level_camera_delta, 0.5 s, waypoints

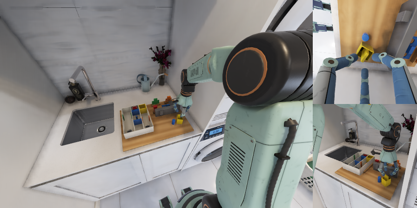R 160 498 449, 0 100 0, 10 0 100, 37, tips 0 -26 146, 23 14 147, -23 13 147. Base. Head -18 43. Camera 609, 0 69 73, 100 0 0

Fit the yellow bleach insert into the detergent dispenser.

R499526503500502500484t500509500i492496500m507496500 E500500
